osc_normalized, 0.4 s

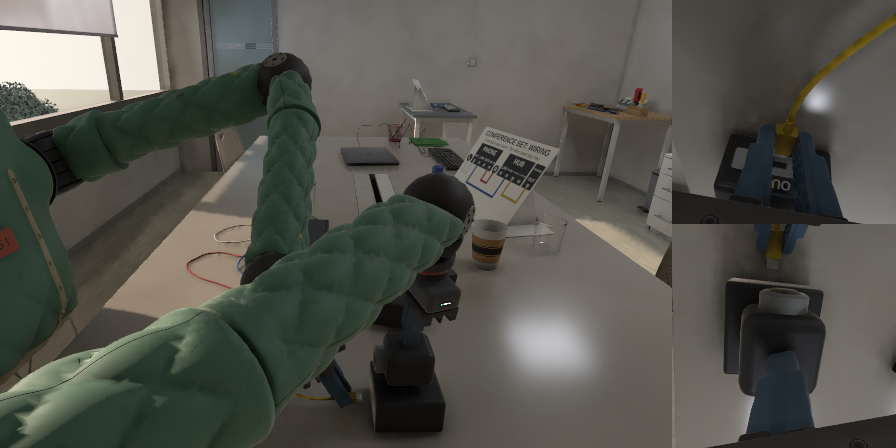R 809 -165 135, -6 17 -98, -36 92 18, 0. L 713 -169 36, 47 1 -88, -2 100 1, 15. Base. Camera 696 -714 516, 1 93 -36, 100 0 1

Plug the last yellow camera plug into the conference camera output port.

[0.000, 0.000, 0.000, 0.000, 0.000, 0.000, 1.00, 0.014, 0.007, 0.002, 0.000, 0.000, 0.000, 1.00, 0.000, 0.000, 0.000]
